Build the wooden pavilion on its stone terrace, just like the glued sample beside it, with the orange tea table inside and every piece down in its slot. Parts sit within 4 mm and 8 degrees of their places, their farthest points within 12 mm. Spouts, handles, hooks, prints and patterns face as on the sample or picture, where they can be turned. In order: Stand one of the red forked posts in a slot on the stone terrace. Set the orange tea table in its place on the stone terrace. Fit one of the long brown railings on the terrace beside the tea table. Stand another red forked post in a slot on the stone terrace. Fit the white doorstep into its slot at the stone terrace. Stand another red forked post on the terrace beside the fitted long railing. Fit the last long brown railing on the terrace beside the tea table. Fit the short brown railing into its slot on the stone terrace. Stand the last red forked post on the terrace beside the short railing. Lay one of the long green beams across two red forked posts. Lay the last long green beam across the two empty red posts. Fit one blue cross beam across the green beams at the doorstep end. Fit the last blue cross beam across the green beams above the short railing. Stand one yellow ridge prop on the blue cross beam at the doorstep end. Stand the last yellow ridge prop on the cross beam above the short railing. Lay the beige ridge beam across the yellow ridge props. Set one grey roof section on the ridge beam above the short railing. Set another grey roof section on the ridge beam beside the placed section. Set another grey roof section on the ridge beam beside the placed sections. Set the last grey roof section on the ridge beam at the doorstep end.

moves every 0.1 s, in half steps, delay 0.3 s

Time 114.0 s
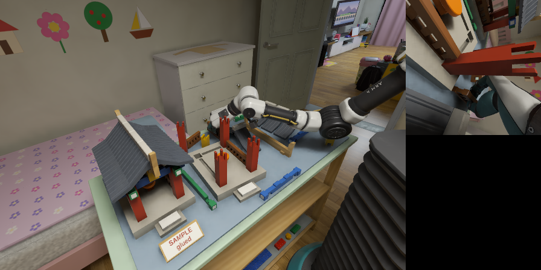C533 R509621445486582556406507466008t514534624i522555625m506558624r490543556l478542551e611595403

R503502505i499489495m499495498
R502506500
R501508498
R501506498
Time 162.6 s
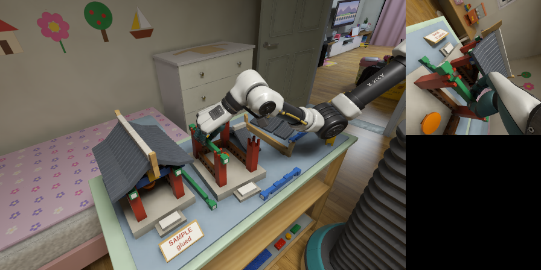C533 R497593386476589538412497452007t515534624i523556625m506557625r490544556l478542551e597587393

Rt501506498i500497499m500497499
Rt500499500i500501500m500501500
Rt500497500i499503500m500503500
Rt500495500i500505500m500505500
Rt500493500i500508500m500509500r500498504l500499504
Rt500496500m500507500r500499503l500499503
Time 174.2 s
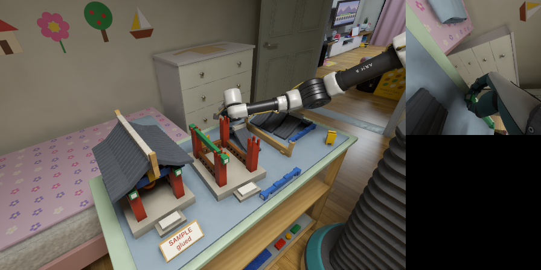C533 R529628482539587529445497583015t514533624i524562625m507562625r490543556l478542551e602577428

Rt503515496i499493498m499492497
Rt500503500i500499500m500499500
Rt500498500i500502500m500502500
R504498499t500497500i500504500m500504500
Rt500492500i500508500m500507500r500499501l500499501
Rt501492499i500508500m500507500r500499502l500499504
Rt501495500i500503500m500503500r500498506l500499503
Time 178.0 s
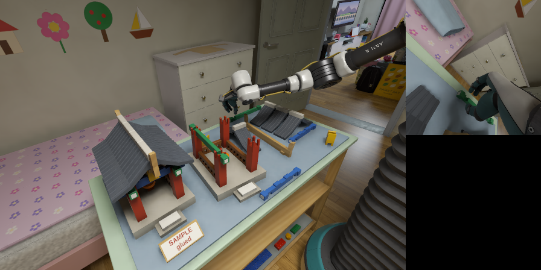C533 R531615478526595518444500583026t515526624i524567625m506568625r490540566l479539559e613562437

R501494498e483464467
Re482464469
Re482466471
Re483470475
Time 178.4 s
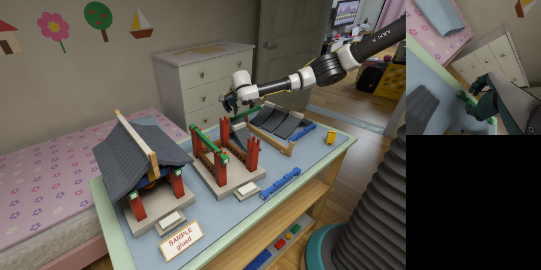C533 R531615478526595518444500583026t515526624i524567625m506568625r490540566l479539559e611556431

Re484474479
Re485478483
R504494499
Re492488492
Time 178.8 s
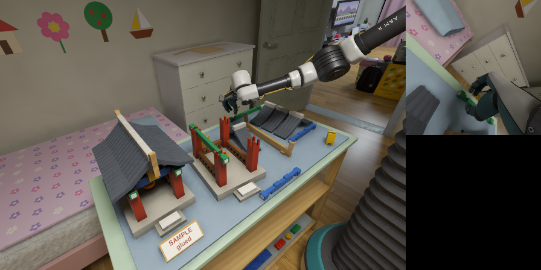C533 R531615477526595518444500583026t515526624i524567625m506568625r490540566l479539559e608549426

hold
hold
hold
hold
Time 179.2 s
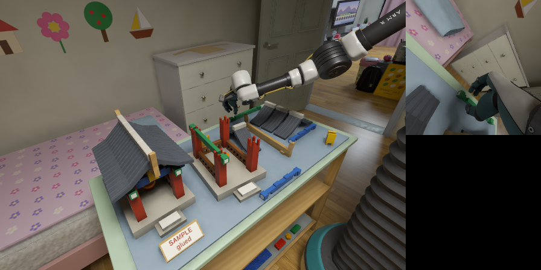C533 R531615478526595518444500583026t515526624i524567625m506568625r490540566l479539559e607546424

hold
R516494513
R532496527499500502500
R548500542
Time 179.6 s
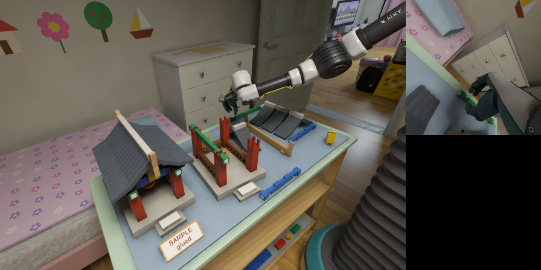C533 R531615477526595518444500583026t515526624i524567625m506568625r490540566l479539559e607546423

R556502552497500505500
R559506555497500505500
R559506555497500505500
R551506545497500503500
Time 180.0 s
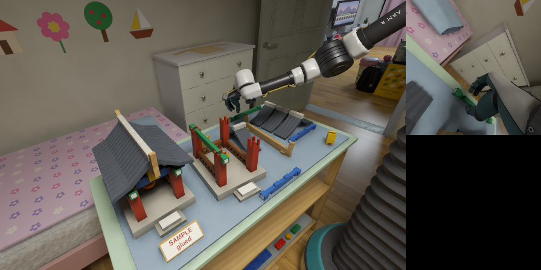C533 R536615482525595517444500583026t515526624i524567625m506568625r490540566l479539559e613546430

R543506539497500503500
R532506527
R523504519
R512498507
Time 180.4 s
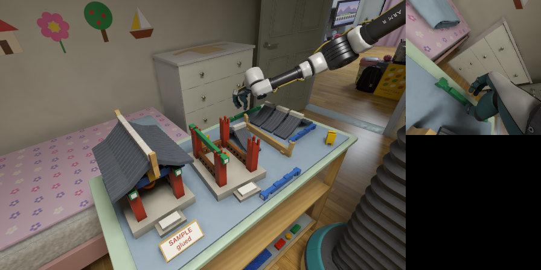C533 R547618493522596515444500583026t515526624i524567625m506568625r490540566l479539559e624544441

R504496501
hold
hold
hold
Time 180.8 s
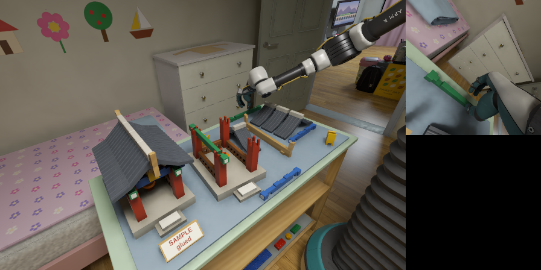C533 R552619498522597514444500583026t515526624i524567625m506568625r490540566l479539559e627542445

hold
hold
R501496496
R499494496
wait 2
R501496498
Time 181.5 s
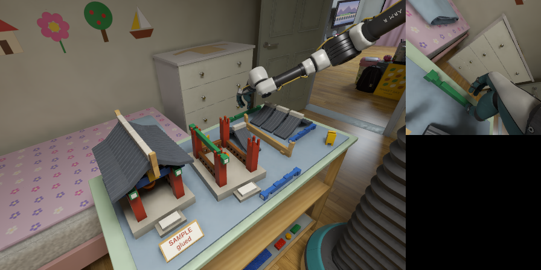C533 R552619498522597514444500583026t515526624i524567625m506568625r490540566l479539559e627542445

hold
R503502497
R503514497500498502500
R503526497
R501532498
R501528498
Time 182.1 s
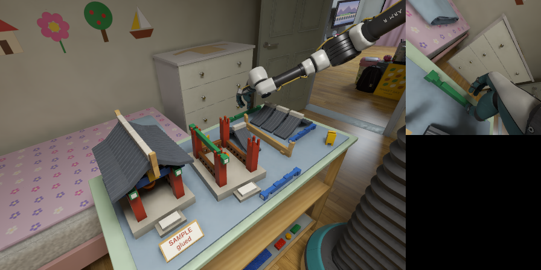C533 R551620498522597515444500583026t515526624i524567625m506568625r490540566l479539559e627543444

R501520498
R501510498
hold
hold
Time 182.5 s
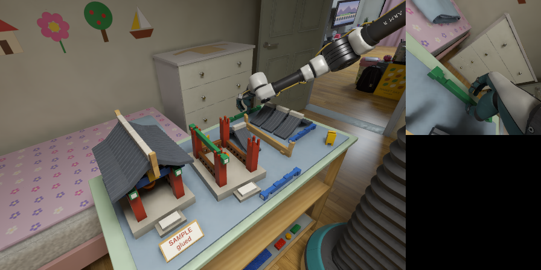C533 R552626498521597514444500583026t515526624i524567625m506568625r490540566l479539559e623546439

hold
R503494497t500504500i500495500m500495500
hold
Ri500495500m500495500
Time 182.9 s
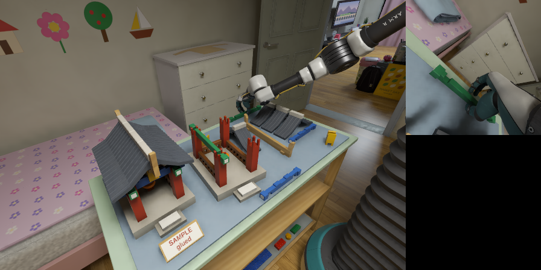C533 R551628498521597515444500583026t515526624i524567625m506568625r490540566l479539559e621547437

Rt500503500i500495500m500495500
Rt500503500i500495500m500495500
Ri500495500m500495500
Rt500503500i500495500m500495500
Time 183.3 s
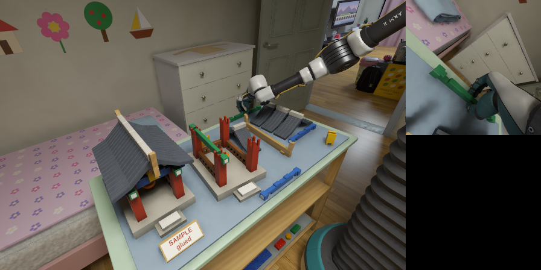C533 R551628498521597515444500583018t515530624i524562625m506563625r490540566l479539559e622547437

Rt500501500i500494500m500495500
Rt499500500i499499500m500499500
Rt501510497i498496498m500497498r500500499l500500499
Rt502520493i498493496m500493495r500500497l500500497
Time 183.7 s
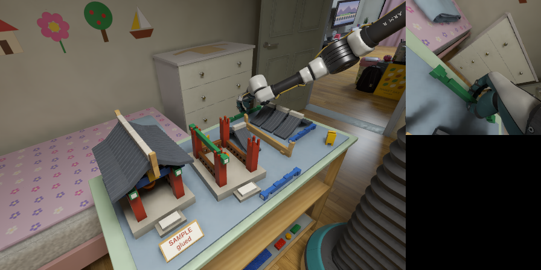C533 R551628498521597515444500583011t515531624i524557626m506557626r490540566l479539559e622547437

Rt503525490i498489495m499490494l501500497
R503492497t502523491r500500497
R503488495t502522492i497488496m499489495r500500497l501501498
R501480498l501500498
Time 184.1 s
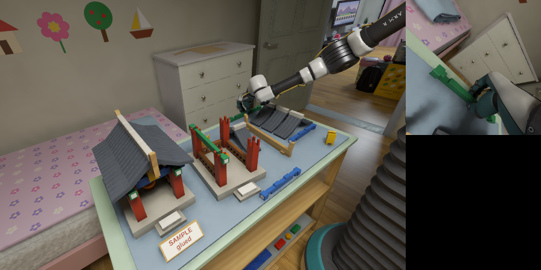C533 R551628498521597515444500583008t515533624i524556625m507556625r490540564l479539558e622547437

R501472498r500500497l500500498
R502468500i498488495r500500497l500500498
R501466498
R501472498r500501497l500501498
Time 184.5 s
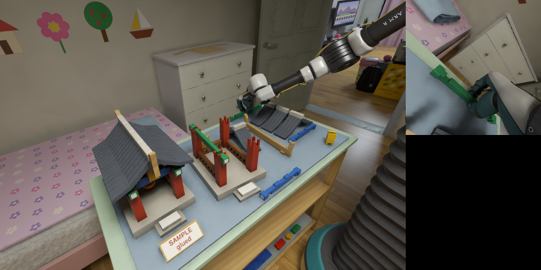C533 R551626498521597515444499583007t515534624i523556626m506556625r491540561l479540555e623546438

R501482498
hold
Rr499501499l500501499
hold
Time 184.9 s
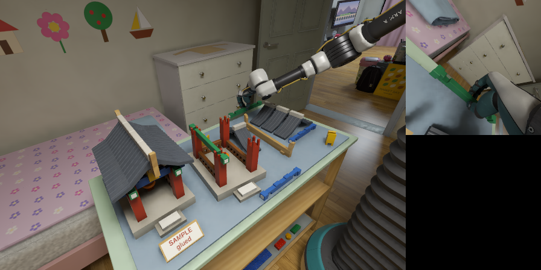C533 R552621498521597515444499583007t515534624i523556626m506556625r491540558l479540553e627544443

R500492494500498500500
R495480479500492500500r500501499l500501499
R486468460500484500500
R476456436500474500500
R471450417500468502500
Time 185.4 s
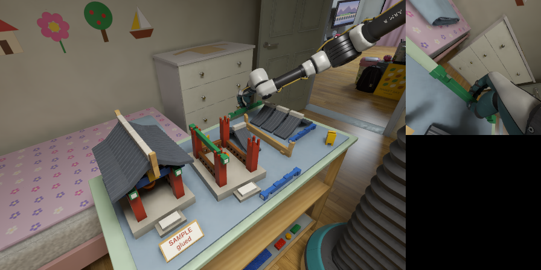C533 R551621497521597515443500582007t515534624i523556625m506556625r490541557l478541552e627543444

R466444405500464502500
R463444402500462502500
R461446403500460500500
R465450402500460500500
